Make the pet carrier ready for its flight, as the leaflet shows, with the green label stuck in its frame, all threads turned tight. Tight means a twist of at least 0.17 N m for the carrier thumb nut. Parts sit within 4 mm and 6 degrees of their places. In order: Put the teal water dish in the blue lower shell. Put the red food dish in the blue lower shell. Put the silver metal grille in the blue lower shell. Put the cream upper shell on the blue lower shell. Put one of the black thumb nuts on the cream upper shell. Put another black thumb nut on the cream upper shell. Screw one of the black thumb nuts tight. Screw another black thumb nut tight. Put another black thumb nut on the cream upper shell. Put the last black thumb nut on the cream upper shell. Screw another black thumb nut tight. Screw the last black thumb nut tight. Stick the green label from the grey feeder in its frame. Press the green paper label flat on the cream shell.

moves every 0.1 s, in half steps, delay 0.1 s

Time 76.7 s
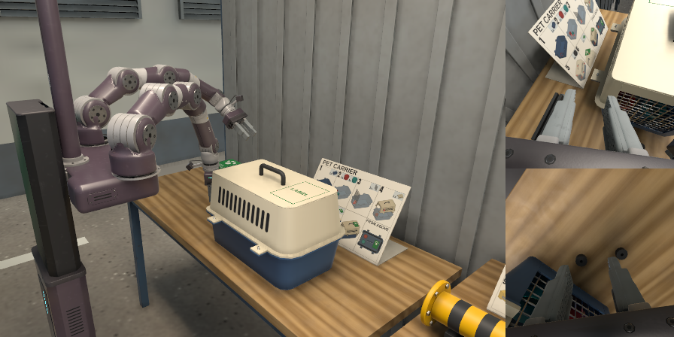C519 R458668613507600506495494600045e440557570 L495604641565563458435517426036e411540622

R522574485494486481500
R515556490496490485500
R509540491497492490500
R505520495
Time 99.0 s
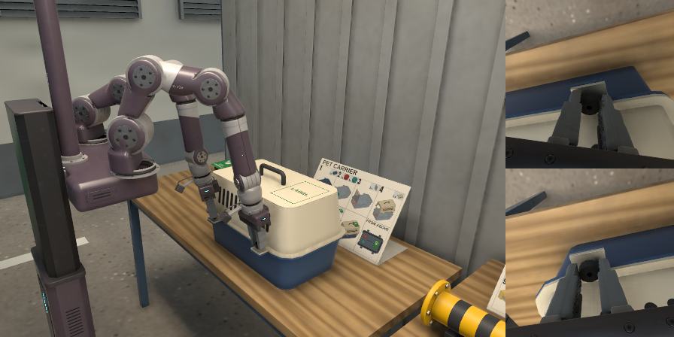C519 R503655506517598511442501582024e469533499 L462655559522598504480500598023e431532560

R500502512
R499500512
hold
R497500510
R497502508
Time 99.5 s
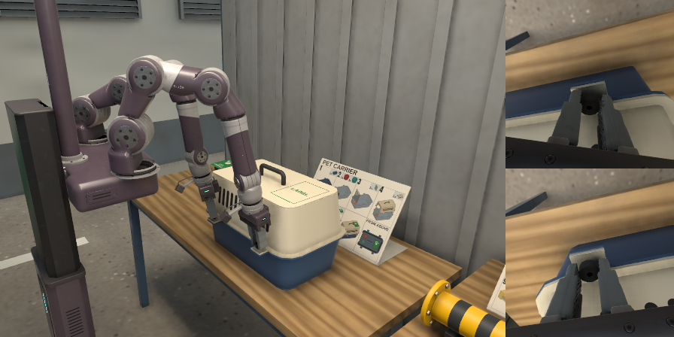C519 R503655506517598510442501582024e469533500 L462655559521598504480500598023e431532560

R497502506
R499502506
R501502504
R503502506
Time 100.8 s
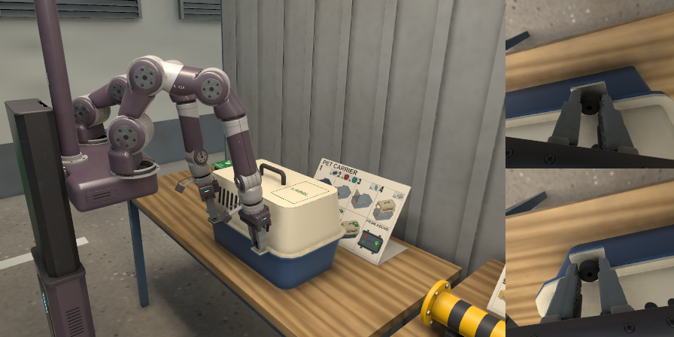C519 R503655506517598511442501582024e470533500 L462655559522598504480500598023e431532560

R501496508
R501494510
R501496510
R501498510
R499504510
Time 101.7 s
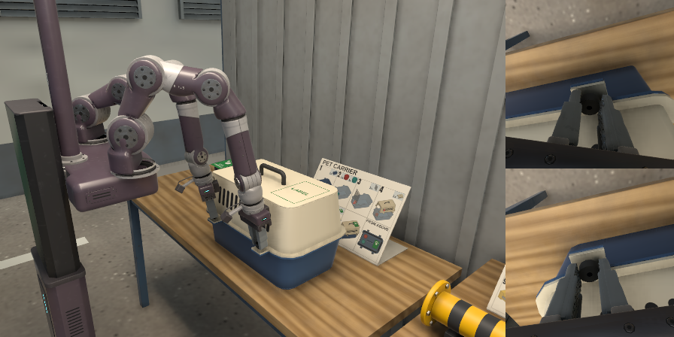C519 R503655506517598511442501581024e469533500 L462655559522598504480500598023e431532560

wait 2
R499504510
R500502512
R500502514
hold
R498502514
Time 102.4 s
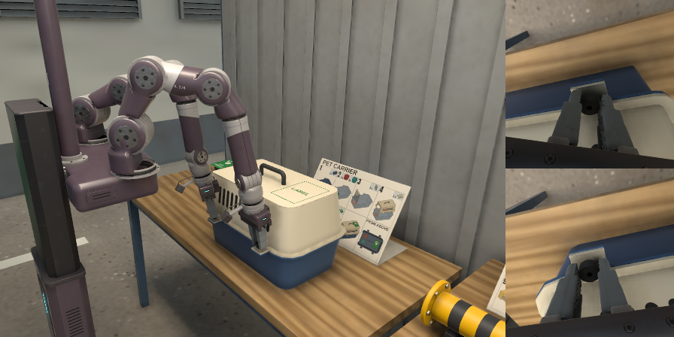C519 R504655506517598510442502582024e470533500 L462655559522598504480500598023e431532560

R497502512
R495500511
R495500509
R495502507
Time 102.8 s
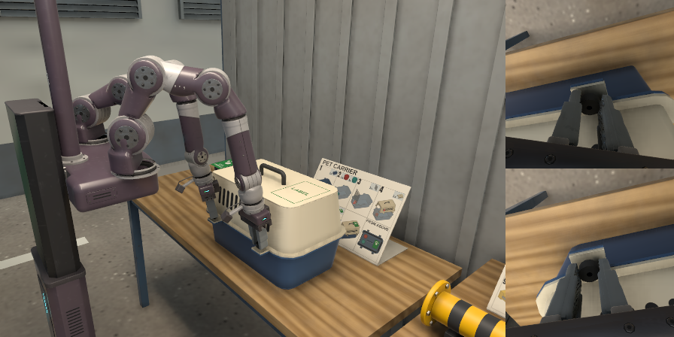C519 R504655506518598510442502582024e469533500 L462655559522598504480500598023e431532560

R497502506
R499502506
R501502506
R501502508
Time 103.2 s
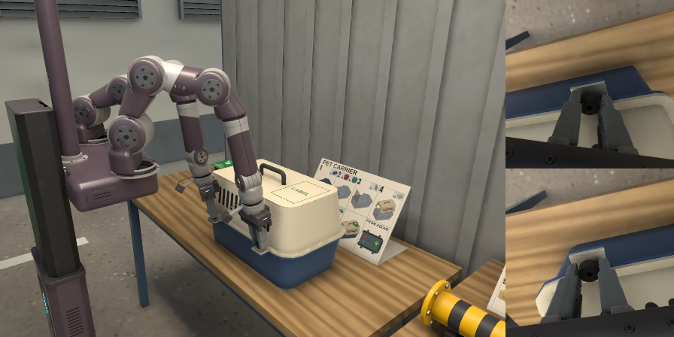C519 R504655506517598511442501581024e470533500 L462655559522598504480500598023e431532560

R503502510
hold
R500500512
hold
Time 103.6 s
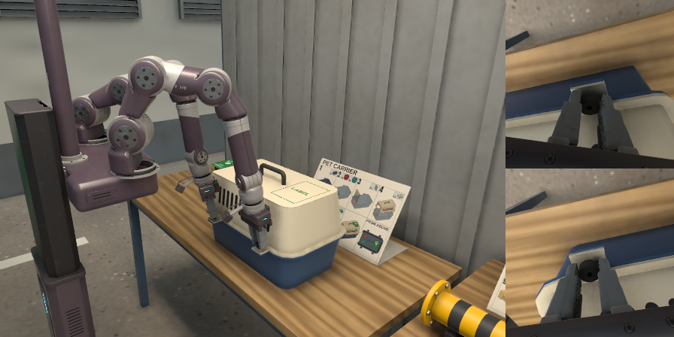C519 R504655506517598510442501582024e470533500 L462655559522598504480500598023e431532560

R499500510
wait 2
R499498510
R499494512
R500494512
R499498512
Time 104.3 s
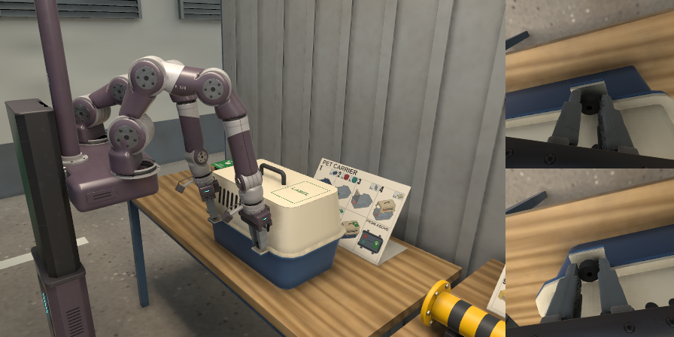C519 R504655506517598510442501582024e470533500 L462655559522598504480500598023e431532560

R497502510
R497506510
R497508510
R497506510
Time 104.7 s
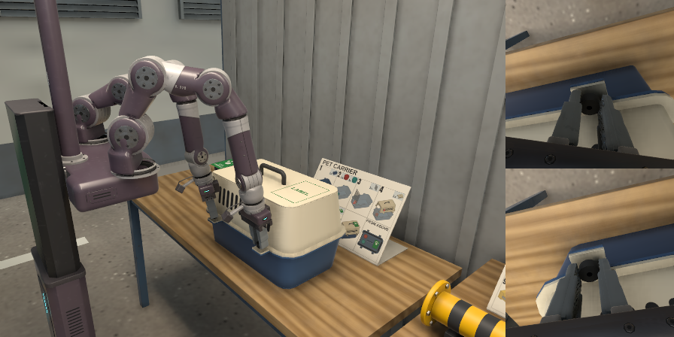C519 R504655507518598510442502582024e470533500 L462655559522598504480500598023e431532560

R497504510
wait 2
R497502512
R498502514
hold
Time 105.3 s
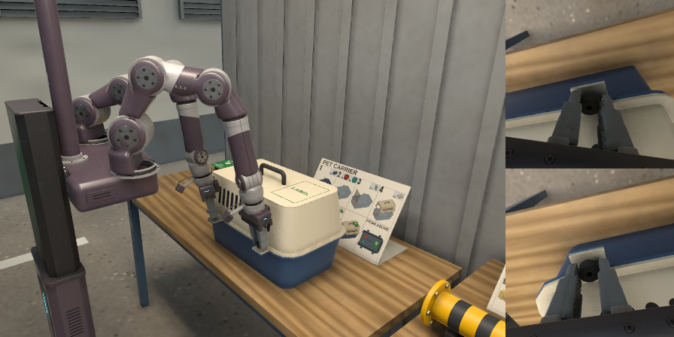C519 R504655507518598510442502582024e470533501 L462655559522598504480500598023e431532560

R498502516
R496500516
R495500511
R491502507
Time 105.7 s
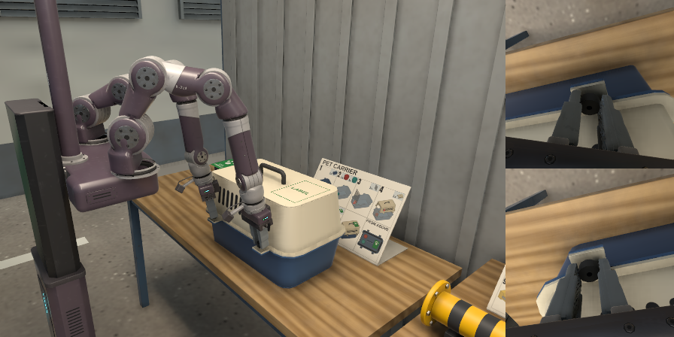C519 R505655507518598510442502581024e470533501 L462655559522598505479500598023e431532560

R491502505
hold
R494502503
R496502503
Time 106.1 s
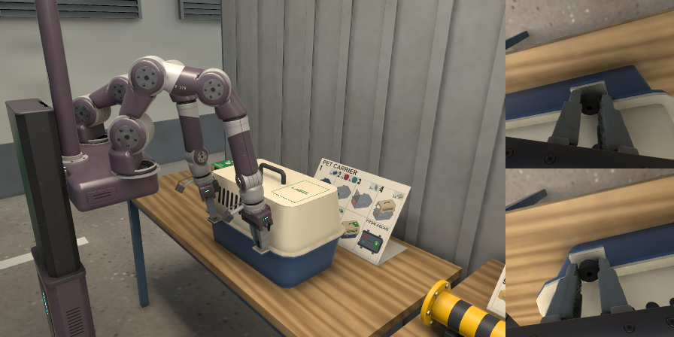C519 R505655507518598511442502581024e470534500 L462655559522598505480500598023e431532560

R498502504
hold
R499502506
R499502508
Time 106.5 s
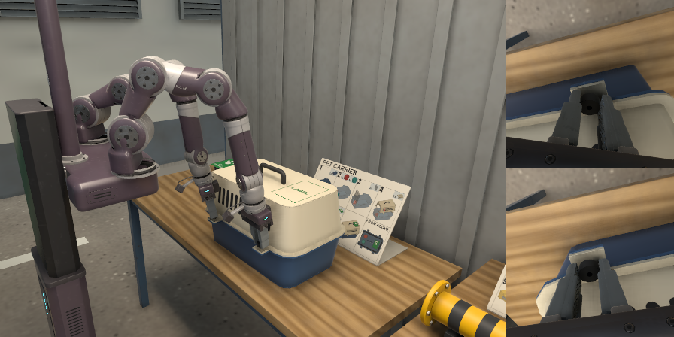C519 R505655507517598511442501581024e471534500 L462655559522598504480500598023e431532560

hold
R497502508
R495502507
R495502505
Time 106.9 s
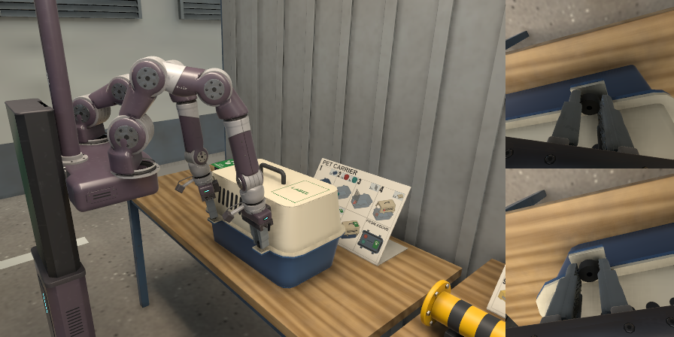C519 R505655507517598511442501581024e471533501 L462655559522598505480500598023e431532560

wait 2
R495498507
R497494508
hold
R497498508
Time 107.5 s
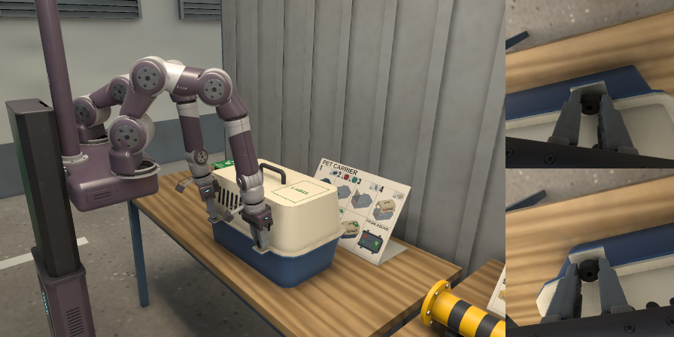C519 R505655507517598511442501581024e471533501 L462655559522598505480500598023e431532560

R497502508
R497506508
R497508508
R497506508
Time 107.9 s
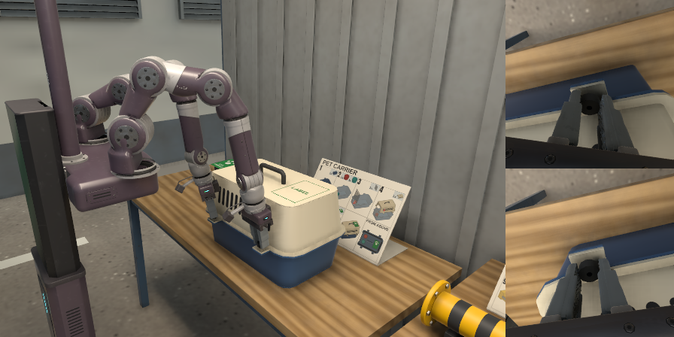C519 R505655507518598511442501582024e471534501 L462655559522598505480500598023e431532560

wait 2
R497504510
R499502512
hold
R496502514
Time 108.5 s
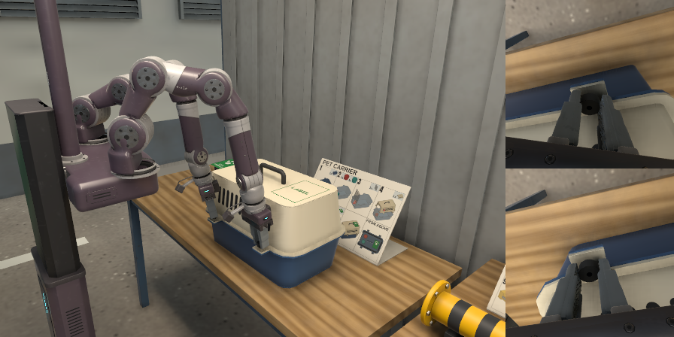C519 R505655507517598510442502582024e471533501 L462655559522598505480500598023e431532560

hold
R495502511
hold
R493500509
R495502507
hold
R497502506
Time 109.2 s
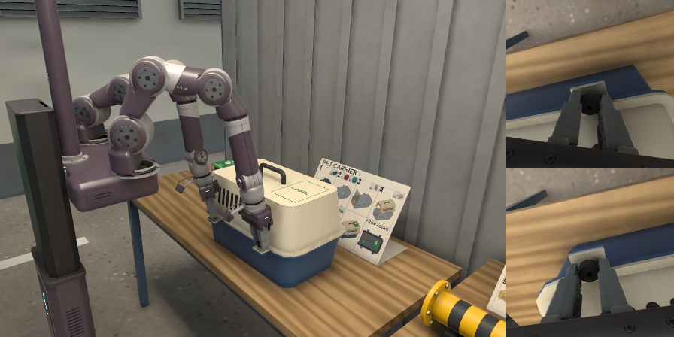C519 R505655507518598510442502582024e471534501 L462655559522598505480500598023e431532560

R499502508
hold
R501502510
hold
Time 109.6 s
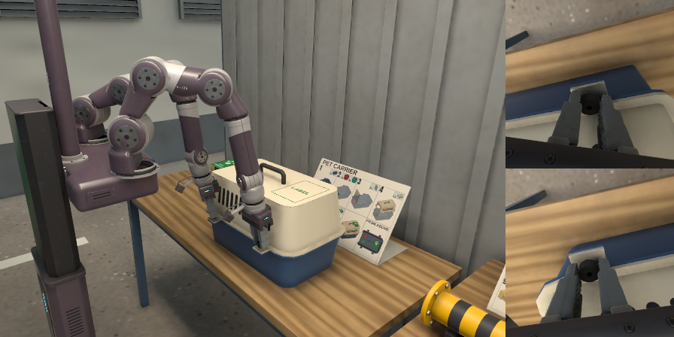C519 R505655507517598511442501581024e471534501 L462655559522597505480500598023e431532560

R500500512
R499500512
hold
R497502510
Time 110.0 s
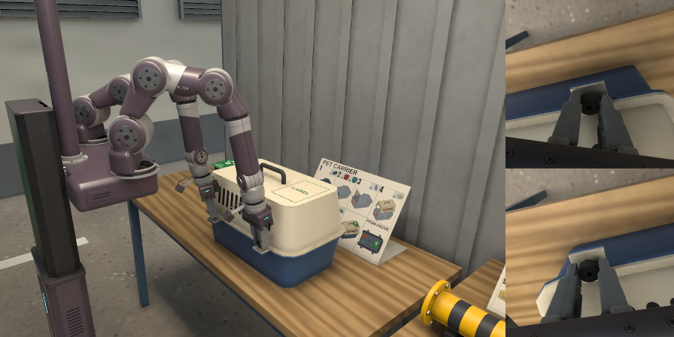C519 R505655508517598510442502582024e471533501 L462655559522598505480500598023e431532560

hold
hold
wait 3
R495500507506498501510 L498502498504500502510
R493500505506498503509 L498502498509498505500
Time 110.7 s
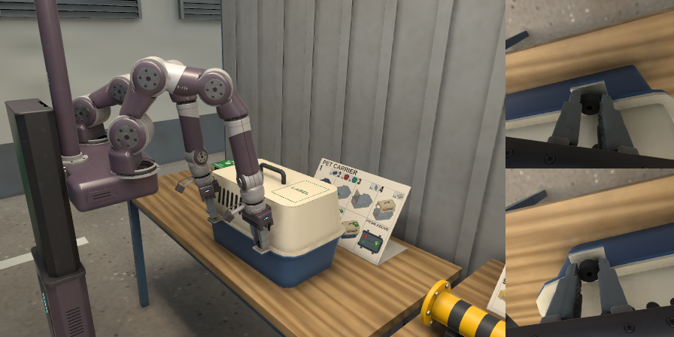C519 R505655508517598511442501581025e471534501 L462655559521598506479499598033e431532559

R492500503506498503500 L500502500513496508500
R492498499504484499500 L494500501507482507500
R494496497497450494500 L492500499496446500500
R494496497489420489500 L494498499487414490500
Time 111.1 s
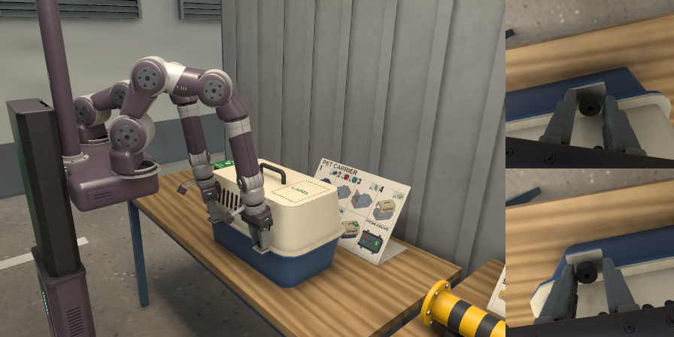C519 R504655508516598515429501570033e470534499 L462656559516598513461494592033e431533556

R496498500486408486500 L496498501484402486500
R496500501486408486500 L498498502484402486500
R496500500485408488500e488508500 L496500501485402488500e500498500
R496498500487406488500 L496500500483400488500
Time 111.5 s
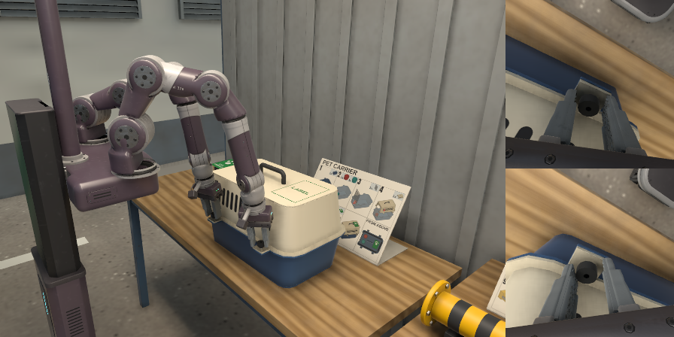C519 R504655508515598514401514507033e468535499 L461656559516598513409509541033e431533556

R496498498488408486500 L498498500484400486500
R496498498488408486500 L498498500486402486500
R496498500486410486500 L496498500486404486500
R498498502488410486500 L496500501484402486500
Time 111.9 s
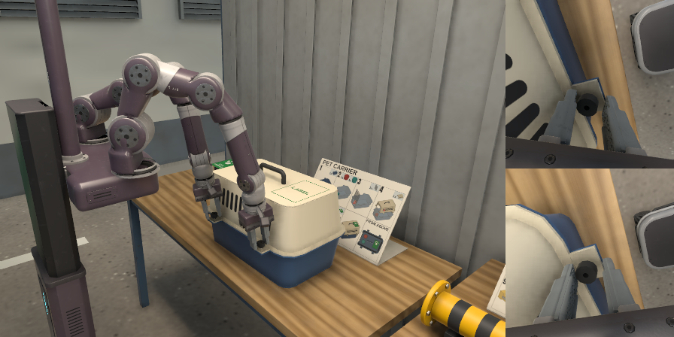C519 R504655507515598512422519440033e465536500 L462655559516598513407519468033e431533556

R498498502488408486500e508498501 L498500502484400486500
R498498500491440491485 L496498501489434491485
R498498500502516502500 L498498500502514502500
R498498502513578512500 L498498500513578510500
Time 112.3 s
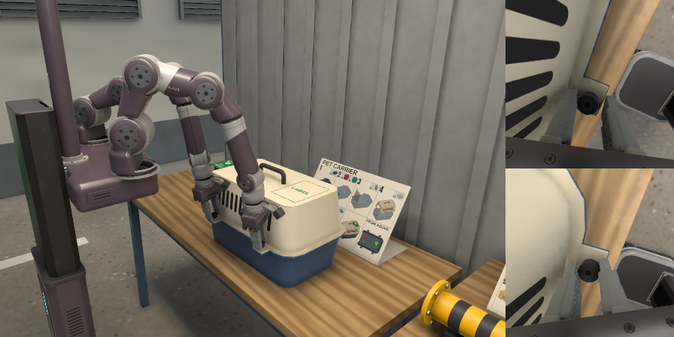C519 R504655508515598512448518417025e466535500 L462655559516598513428520434025e430533557

R498498502516604514500 L496500498517604512500
R498498502516608514500 L496500498518610514500
R496498501516606514490 L494500497518608514500
R496498501516606514500 L494500497516608514490
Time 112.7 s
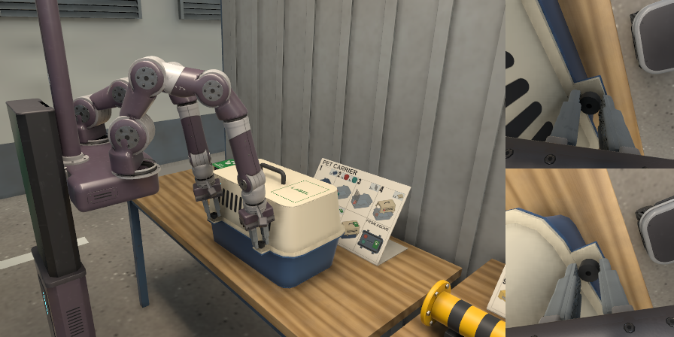C519 R504655508515598513403517482025e470534500 L462655559516598513401515507025e431533556

R496498501514604516500 L494500497516608514500
R496500501516606516500 L494500499516610514500
R494500501516604514500 L494500499516608514500
R494500501516604516500 L494500499516608514500
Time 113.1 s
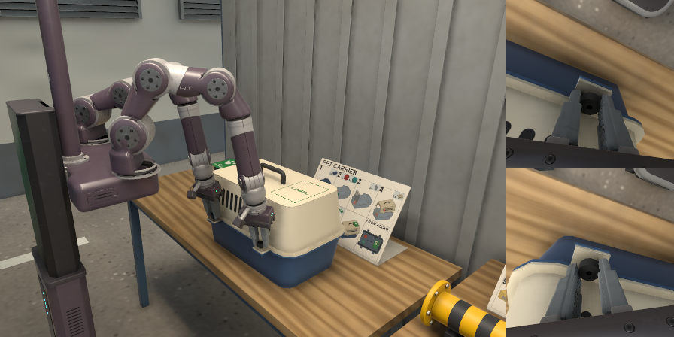C519 R504655508516598514419505558024e473533499 L462656559516598513436501577024e431533556

R494500501516606516500 L494500499518608514500
R494500503518606516500 L494498499518608514500
R494502503520604517500 L494498499518606514500
R493502505520606517500 L494498499520608515500
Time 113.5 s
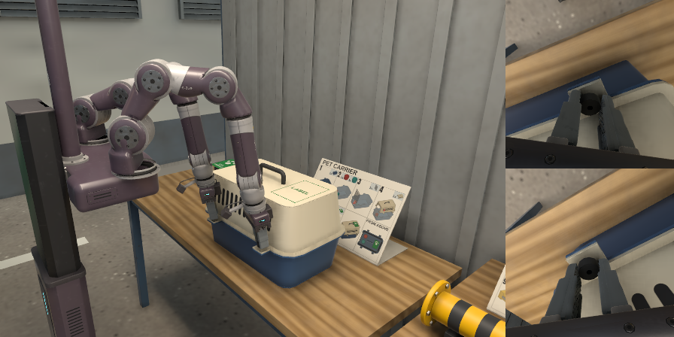C519 R505655507517598513486490598024e475532499 L462656559516598512511486598025e431533557

R493502507520604517500e510504499 L494500499519606512500
R493502507522606515500e510504499 L494500499518608514500e502502498
R495502509523604513500e514502498 L494500499518608514500e500504496
R497502510517572510510 L494500499513576510510
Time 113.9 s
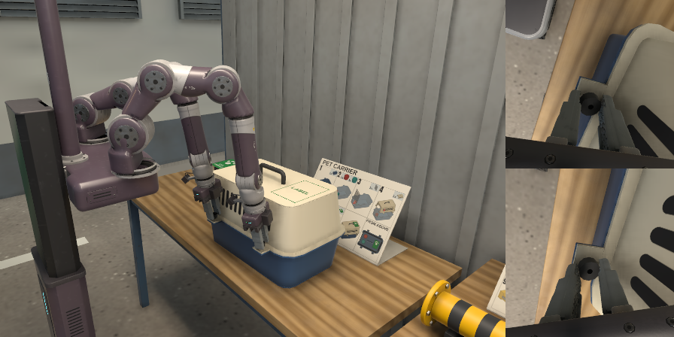C519 R504655506517598512561480577025e476531500 L462656559516598513579480558025e431533556

R497500512502490498508 L494500499500494498508
R497500512491422489500 L496500501489424489500
R496498503488398484500 L496498501484400486500
R498498502488392484500 L498498500482394486500
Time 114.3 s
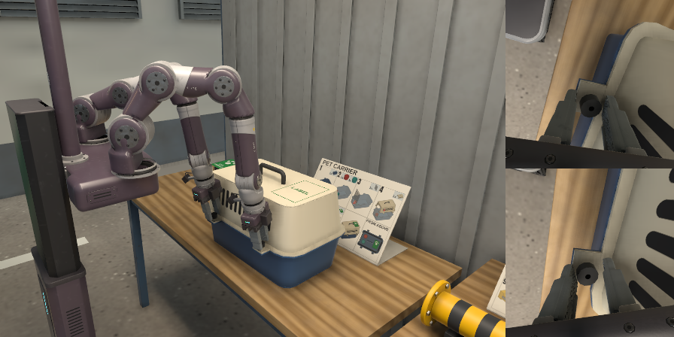C519 R503655508517598513529482594034e476532500 L461656559516598513552480583033e431534556

R500498502486392484500 L498498500484394486500
R500498502484392484500 L498500502484394486500
R498498502484394484500 L498498502484396486500
R494498499484394484500e484506498 L496498501482396486500e500500500
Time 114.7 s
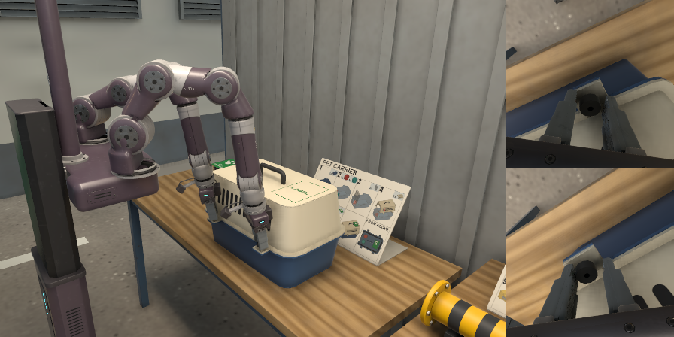C519 R504656508516598515450495586033e475533500 L462656559516598514475491596033e431534556

R494496499484396484500 L496498500482394486500
R494498499484396484500 L496498500484394486500
R496498500484396486500 L496498500484394486500
R496498498484394486500 L496500500482394486500
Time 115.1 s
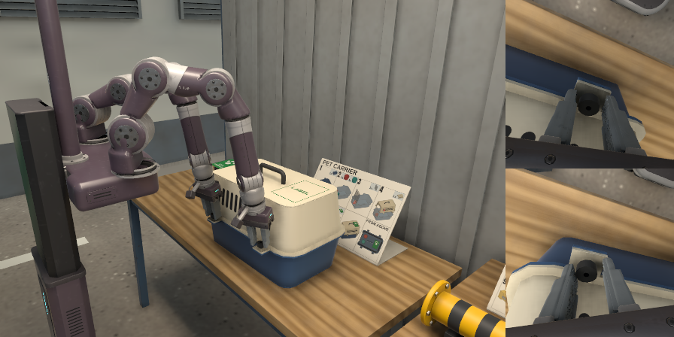C519 R504655508515598514404511524033e472533500 L462656559516598513413508549033e430534556

R496500500486396486500 L498500502482396486500
R496500500486396486500 L496498501484394486500
R496498500484396484500e478510501 L496498500484394486500e500500498
R496498500484394484500 L496498500484394486500
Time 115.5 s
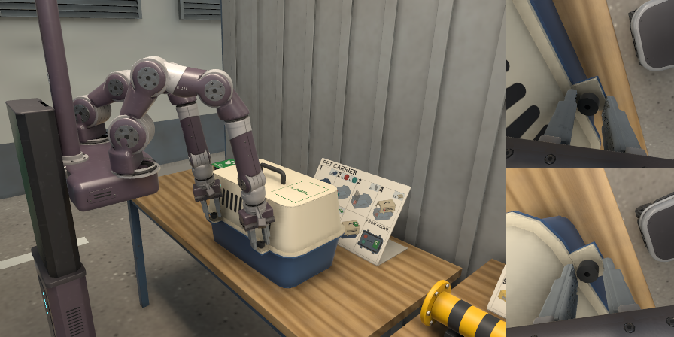C519 R504655508514598512417519447033e469535500 L462656559516598513406519471033e430534556

R496498498486394484500 L498498500484394486500
R496498498491428491485 L498498502489428489485
R498496500502512502500 L496500501502510500500
R498498502511578509500 L496500500511578509500
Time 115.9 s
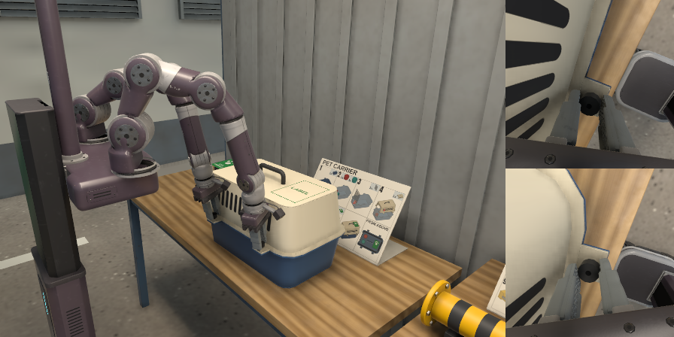C519 R504655508514598512447518417025e467535500 L462656559516598513427521435026e429534556

R498498502514602514500 L496500500516602514500
R498498502516608514500 L496500500518608514500
R498498502516608514490 L496500500518608514490
R496498501514606516500 L496500500516606514500
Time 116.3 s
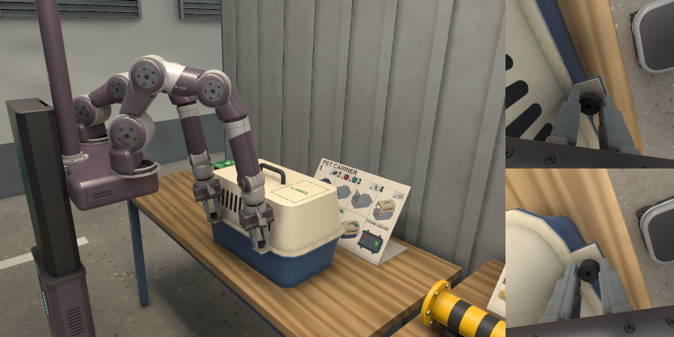C519 R504655508515598514403518482025e470534500 L462656559516598513401515508025e430534556

R496498501514604516500e514496500 L496500501516606514500e502502500
R496498501516604516500 L496500501516606514500
R496498503516604514500 L494500501516606514500
R496500503516604516500 L494500501516606514500
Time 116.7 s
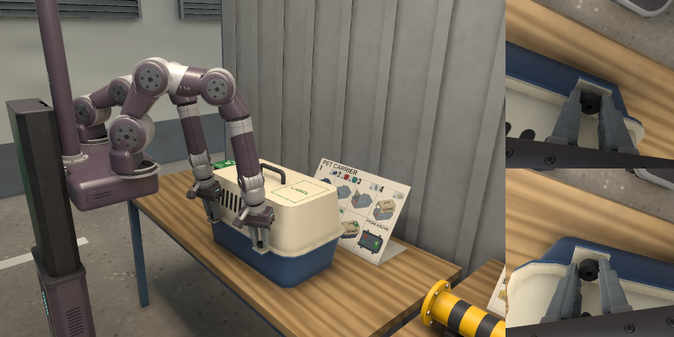C519 R504655507516598514419505558024e473533499 L462656559516598513437500577024e431533556

R496500503518604516500 L494500501518606514500
R495500505518604516500 L496500501518606514500
R495500505518604514500 L496500501518606514500
R495500507520604515500e504504499 L496500501519606512500
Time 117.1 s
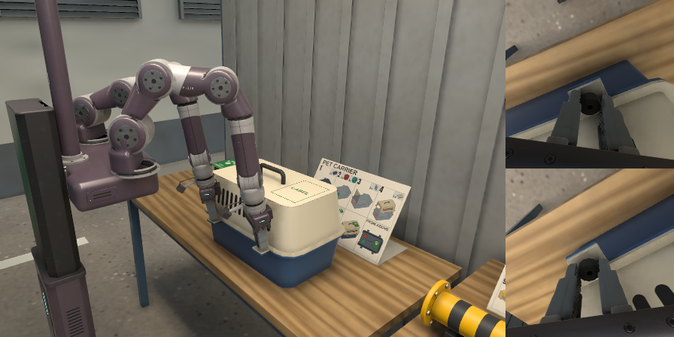C519 R504655507517598512486490599024e475532500 L462656559516598512512486598025e431533557

R495500507522604515500e508502497 L496500501519604512500e499502494
R497500508520604515500 L496500501519604512500
R497500508521604513500 L496500501519606512500
R499500510519588510500 L496500501517590512500
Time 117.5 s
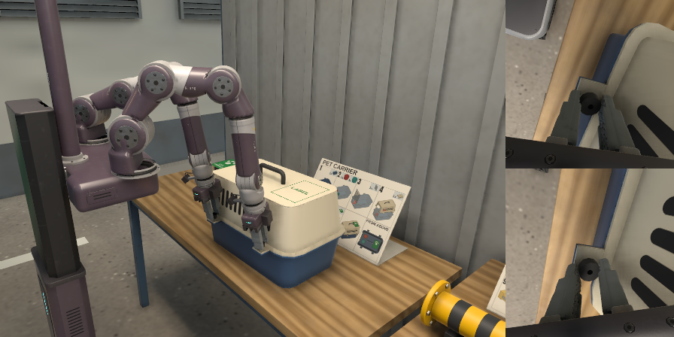C519 R504655506517598511562480576025e477531500 L462656559516598513579479557025e431533557

R499500510512546503500 L496500501509548505500
hold
R501500510504500499500
hold
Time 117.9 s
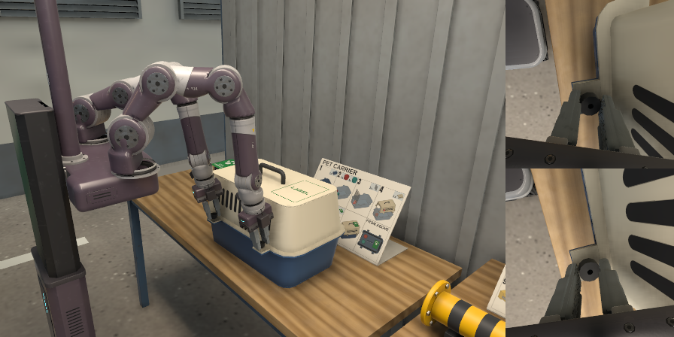C519 R504655507517598512577479560025e477531500 L462656559517598513590480538025e431533556

hold
R498498502500500500500 L496500501500500500500
hold
hold
